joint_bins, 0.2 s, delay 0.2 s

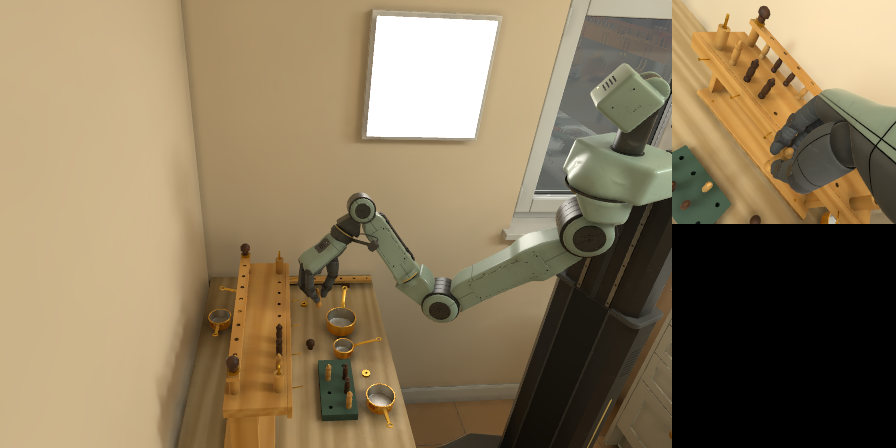R joints 43 38 102 24 -110 -26, 589 -341 314, -2 1 -100, 100 -3 -2, 3, tips 20 46 147, 32 69 150, 7 66 149, -14 52 67. Torso joints 667. Base. Camera 1056 593 1147, -41 -76 -51, -89 45 5

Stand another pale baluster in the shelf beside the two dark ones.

115 138 106 117 144 135 0 128 127 129 128 129 129 128 129 128 128 128 128 128 128 128 128
